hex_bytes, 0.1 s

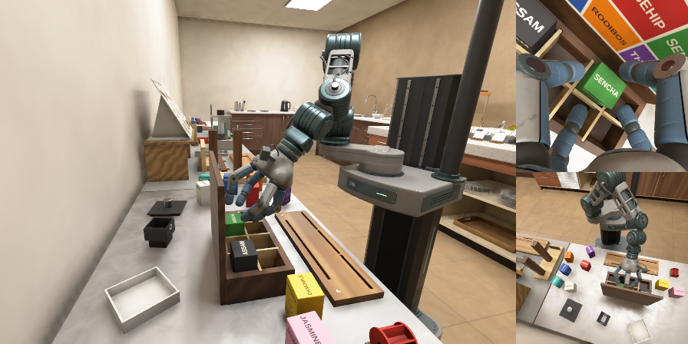R -29 252 549, -60 79 -14, -23 0 97, 61, tips 0 -40 157, 39 0 157, 0 40 157, -40 0 157. Camera 376, 1 28 96, 100 -2 0

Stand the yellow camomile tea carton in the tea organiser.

7C37227778038517FE92E800800800800800800800800800800800800
